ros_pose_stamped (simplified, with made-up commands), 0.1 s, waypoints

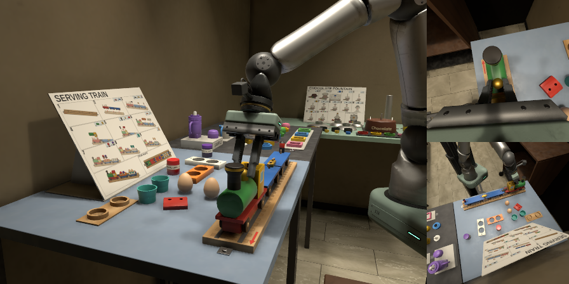R 573 129 124, 26 34 -90, 80 -60 0, 23. Camera 742 759 318, -16 -97 -20, -99 16 1
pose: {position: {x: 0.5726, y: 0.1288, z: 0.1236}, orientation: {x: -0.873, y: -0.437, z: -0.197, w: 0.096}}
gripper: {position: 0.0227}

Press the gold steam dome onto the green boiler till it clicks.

pose: {position: {x: 0.5726, y: 0.1285, z: 0.1128}, orientation: {x: -0.874, y: -0.436, z: -0.190, w: 0.098}}
gripper: {position: 0.0143}
